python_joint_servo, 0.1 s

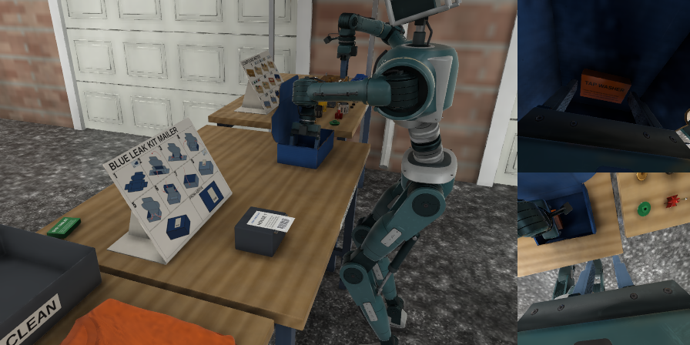R joints 127 68 -99 129 117 -101 62, 311 -258 320, 0 0 -100, 0 -100 0, 33. L joints 83 -8 -110 71 86 -84 -10, 415 -57 29, 1 25 -97, -100 4 0, 92. Torso joints 407. Base. Camera -22 1470 666, 35 -84 -42, -92 -38 -1
right.servo_j([2.216, 1.184, -1.720, 2.248, 2.039, -1.768, 1.087])
right.gripper.move(0.033)
left.servo_j([1.442, -0.147, -1.925, 1.246, 1.502, -1.466, -0.175])
left.gripper.move(0.092)
torso.move(0.407)
base.move(0.000, 0.000, 0.000)

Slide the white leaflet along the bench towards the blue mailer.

left.servo_j([1.531, -0.115, -1.845, 1.324, 1.553, -1.554, -0.158])
